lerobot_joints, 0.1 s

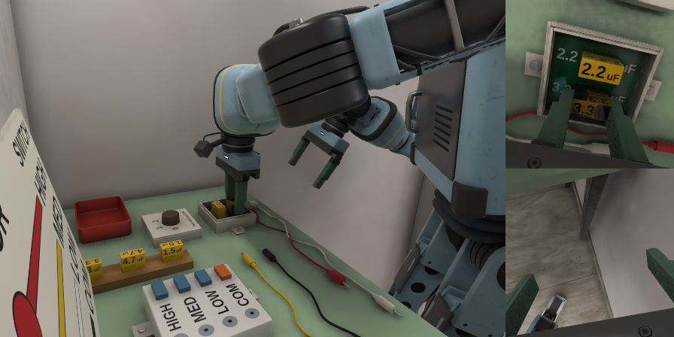R joints 1 14 -31 133 0 -94 -6, 311 -127 57, 45 12 -89, 60 -78 19, 110. L joints 74 20 -92 85 -111 78 -72, 444 78 32, 1 1 -100, 66 -75 0, 33. Torso joints 519. Base. Camera 284 711 323, 19 -93 -31, -98 -21 5
{"right_j1.pos": 0.6, "right_j2.pos": 14.5, "right_j3.pos": -30.6, "right_j4.pos": 133.3, "right_j5.pos": 0.4, "right_j6.pos": -94.0, "right_j7.pos": -5.6, "right_grip.pos": 100, "left_j1.pos": 73.9, "left_j2.pos": 20.4, "left_j3.pos": -92.2, "left_j4.pos": 84.6, "left_j5.pos": -111.4, "left_j6.pos": 78.3, "left_j7.pos": -71.5, "left_grip.pos": 30, "t1.pos": 519.2, "forward.pos": 0.0, "left.pos": 0.0, "turn_left.pos": 0.0}

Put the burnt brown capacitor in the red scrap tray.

{"right_j1.pos": 0.6, "right_j2.pos": 14.5, "right_j3.pos": -30.6, "right_j4.pos": 133.4, "right_j5.pos": 0.3, "right_j6.pos": -94.0, "right_j7.pos": -5.5, "right_grip.pos": 100, "left_j1.pos": 75.1, "left_j2.pos": 21.0, "left_j3.pos": -91.6, "left_j4.pos": 86.2, "left_j5.pos": -110.6, "left_j6.pos": 79.7, "left_j7.pos": -70.9, "left_grip.pos": 0, "t1.pos": 519.3, "forward.pos": -0.2, "left.pos": -0.1, "turn_left.pos": 0.0}
